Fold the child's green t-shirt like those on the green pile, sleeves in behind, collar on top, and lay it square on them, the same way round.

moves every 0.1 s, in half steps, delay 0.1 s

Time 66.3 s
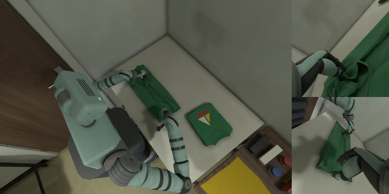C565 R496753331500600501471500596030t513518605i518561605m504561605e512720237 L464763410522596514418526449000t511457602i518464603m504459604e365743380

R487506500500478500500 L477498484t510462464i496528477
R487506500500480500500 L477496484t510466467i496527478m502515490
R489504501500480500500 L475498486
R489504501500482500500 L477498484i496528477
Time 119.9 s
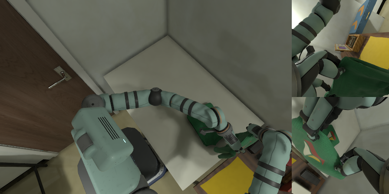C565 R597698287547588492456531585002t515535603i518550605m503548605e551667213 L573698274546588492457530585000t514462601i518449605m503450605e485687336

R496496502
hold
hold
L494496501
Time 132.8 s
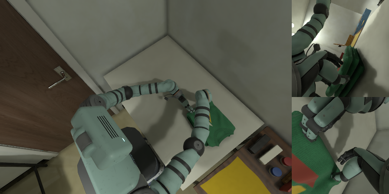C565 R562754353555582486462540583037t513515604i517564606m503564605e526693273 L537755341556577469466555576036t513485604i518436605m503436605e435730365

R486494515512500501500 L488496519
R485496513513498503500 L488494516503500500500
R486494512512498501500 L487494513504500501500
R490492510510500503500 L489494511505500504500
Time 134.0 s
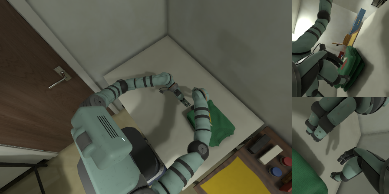C565 R554747361551586503460521589037t513515604i517564606m503564605e531691269 L530746350552582477463546581036t513485604i518436605m503436605e428724375

R491470495502500501500 L491468495506500505500
R489470494503500502500 L491468495506500502500
R491470493 L491470495506500502500
R491470493502498501500 L492472494506502502500
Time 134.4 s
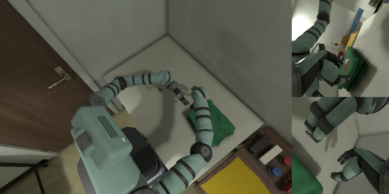C565 R552741361550586504460519589037t513515604i517564606m503564605e533689267 L528741349550584481462541583036t513485604i518436605m503436605e428721378

R492472494 L493474492504502501500
R495476493502500501500 L493476492503500502500
R497484495 L495484496
hold
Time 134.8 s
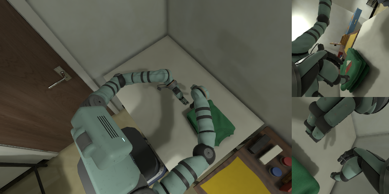C565 R551736360549587506459518589037t513515604i517564606m503564605e535687265 L527735349549586484461537584036t513485604i518436605m503436605e427717381

R498496496
hold
R498496496t500498500i500502500m500502500 L498496496t500502500i500498500m500498500
R497484490t500496500i500504500m500504500 L494492498503500500500t500504500i500496500m500496500
R496472482t500498500i500502500m500502500 L492486501t500502500i500498500m500498500
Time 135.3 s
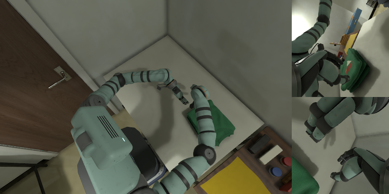C565 R550735360549587506459518589038t513514604i518565606m503565605e536686265 L527735349548586484461537584038t513486604i518435605m503435605e427716381

R496464476502500501500t500495500i500504500m500505500 L489480501502500501500t500505500i500496500m500496500
R495460473t500498500i500502500m500502500 L487478500503500502500t500502500i500498500m500498500
R496458469500500503500t500495500i500505500m500505500 L484478500504500501500t500506500i500495500m500495500
R496456466500498503500t500498500i500502500m500502500 L483478502504498501500t500502500i500498500m500499500
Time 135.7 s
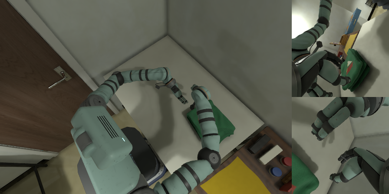C565 R550727355549587506459516590046t513510604i518569606m503569605e540683259 L524731349548587486461535585046t512490604i518431605m503431605e425714384

R496454466500498503500t500494500i500506500m500506500 L483476502505498504500t500506500i500494500m500495500
R496454464500500503500t500498500i500502500m500502500e519472469 L482474504505500504500t500502500i500499500m500499500
R494456459500500503500t500494500i500506500m500506500 L480474502504500501500t500506500i500494500m500494500
R495460455502500504500t500498500i500502500m500502500 L479474504504500501500t500502500i500499500m500498500
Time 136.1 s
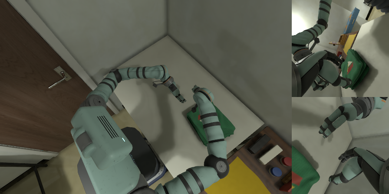C565 R549719349547588507458515589055t512506604i518573606m503573605e544679253 L521727351546588489460531586054t512494604i518427605m503427605e423710386

R495464451502498504500t500494500i500506500m500506500 L476472504506500502500t500506500i500494500m500493500
R497468449t500497500i500502500m500502500 L478472503506500502500t500502500i500498500m500498500
R495470448502498504500t500494500i500505500m500506500 L476474504505498504500t500506500i500494500m500494500
R495470445501498506500t500497500i500502500m500503500 L473474505505498504500t500502500i500498500m500498500
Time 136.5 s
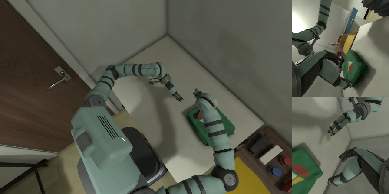C565 R548711337545589509456513589065t512500605i518578606m503578605e549674240 L515721352545589494459527587064t512499604i518422605m503422605e418704390

R497472442501498506500t500494500i500506500m501506500 L475474503506500502500t500506500i500494500m500494500
R496474441502496504500t500497500i500503500m501503500 L475474503506500502500t501502500i500498500m500498500
R495474438502496504500t500495499i500505499m500505500 L472474503505498504500t501506500i500495500m501494500
R497474436502498504500 L471476505505498504500t500502500i500498500m501497500
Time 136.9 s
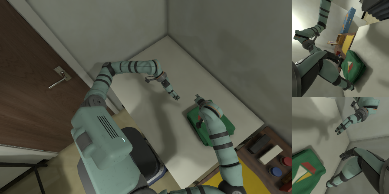C565 R547705325542590512454510588077t512495605i518584606m504584605e551671227 L509716354543590498457522588075t513504604i518417606m503417605e414699392

R497476436502498504500t501495499i500504499m500505500 L471478505506500502500t500506499i500495499m500494500
R498478435502496504500i500503499 L471478505505500504500
R498478435502496504500 L472478503505498504500
R498482435501498506500 L472478503
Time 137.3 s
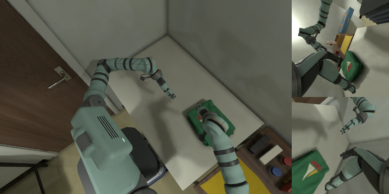C565 R546700311539591515452507587081t513490603i518589604m504589605e551669212 L503711356541591502456518588081t513510603i518412605m503411606e408693394

R498484435501498506500 L472478503503500502500
R498484435502498504500 L472480503506500502500
R498486438502498504500 L473482505506498502500
R498490438502498504500 L473482505
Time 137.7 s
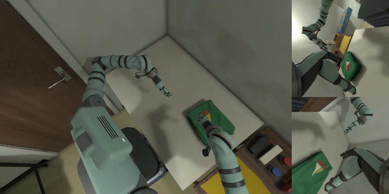C565 R546697297536592517450504587081t513489603i518589604m504589605e547666197 L497707357540591506455514588081t513511603i518411604m503411605e403688394

R498492440502498504500 L473484505503500502500
R499492443500498503500 L475486503505500504500
R499492446500498503500 L476488502
R498494450500498503500 L479488501503500502500
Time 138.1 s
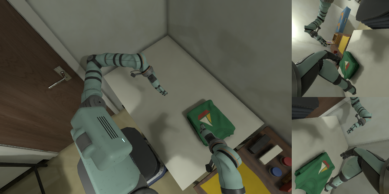C565 R546695284534592519449502586081t513489603i518589604m504589605e541664184 L491705358538592508454511588081t513511603i518411604m503411605e398683394

R499496456500498503500 L480490502504500501500
R500498462 L483490502
R498498476 L489492501502498501500
hold
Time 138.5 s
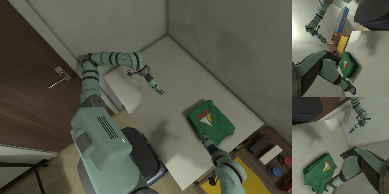C565 R546695275532593519448500585081t513489603i518589604m504589605e535661176 L488703359538592510454509588081t513511603i518411604m503411605e394680394

hold
hold
hold
hold
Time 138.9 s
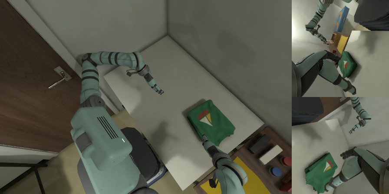C565 R546695275532593519448501585081t513489603i518589604m504589605e535661176 L488703359537592511453508588081t513511603i518411604m503411605e394680394

hold
R497498500
hold
hold
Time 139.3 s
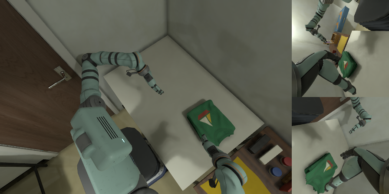C565 R545695275532593519448501585081t513489603i518589604m504589605e536661176 L487703359537592511453508588081t513511603i518411604m503411605e394680394

hold
hold
hold
hold
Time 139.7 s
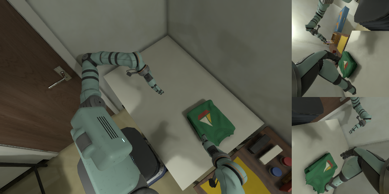C565 R545695275532593519448501585081t513489603i518589604m504589605e535661176 L487703359537592511453508588081t513511603i518411604m503411605e394680394

hold
hold
hold
hold
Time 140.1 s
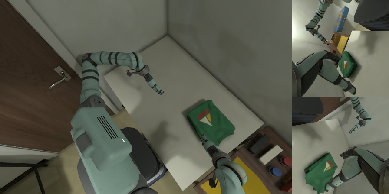C565 R545695275532593519448501585081t513489603i518589604m504589605e535661176 L487703359537592511453508588081t513511603i518411604m503411605e394680394

done
